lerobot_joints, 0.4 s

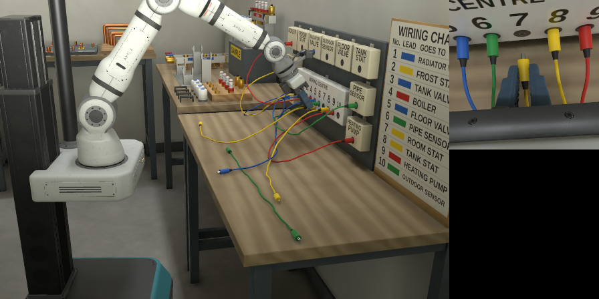R joints -7 27 94 5 25 -8, 730 94 130, 56 11 -82, 19 -98 0, 12. Torso joints 333. Base. Camera 417 -1463 526, 2 94 -33, 100 -2 0
{"j1.pos": -7.2, "j2.pos": 26.8, "j3.pos": 94.3, "j4.pos": 5.3, "j5.pos": 24.5, "j6.pos": -8.0, "grip.pos": 11, "t1.pos": 332.6, "forward.pos": 0.0, "left.pos": 0.0, "turn_left.pos": 0.0}

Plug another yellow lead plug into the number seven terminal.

{"j1.pos": -7.3, "j2.pos": 30.4, "j3.pos": 88.1, "j4.pos": 4.6, "j5.pos": 27.7, "j6.pos": -7.1, "grip.pos": 0, "t1.pos": 332.6, "forward.pos": -0.1, "left.pos": 0.0, "turn_left.pos": 0.0}
